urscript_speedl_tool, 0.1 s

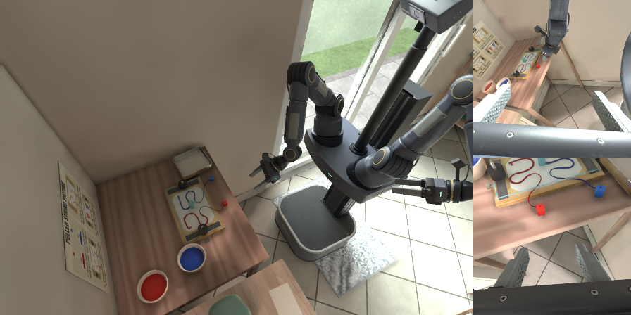R 97 936 636, -67 73 -16, -23 0 97, 63. L 545 678 449, -80 44 41, 60 51 62, 110. Base. Camera 1891, 1 77 64, 100 -2 0

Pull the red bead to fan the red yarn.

speedl(in_tool([0.147, -0.023, 0.178, 0.13, 0.05, -0.14]), a=5) # right
rq_move(168) # right
speedl(in_tool([0.000, 0.000, 0.000, 0.00, 0.00, 0.00]), a=5) # left
rq_move(0) # left
set_base([0.000, 0.000, 0.00])
